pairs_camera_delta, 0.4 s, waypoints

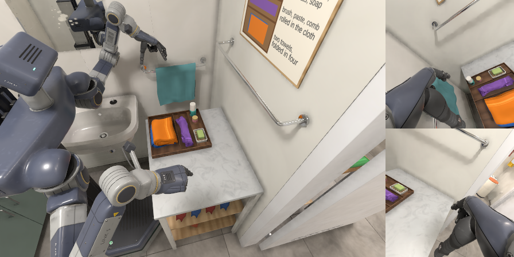R -58 170 611, 1 44 90, 95 -29 13, 69, tips 15 -12 123, 15 102 125, 7 43 74, -10 40 66, -21 39 60. L -195 -341 903, 4 73 68, -93 28 -24, 96, tips 15 12 123, 24 -106 124, 7 -106 126, -10 -41 66, -21 -39 59. Base. Camera 850, -1 -67 -74

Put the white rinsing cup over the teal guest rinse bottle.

done
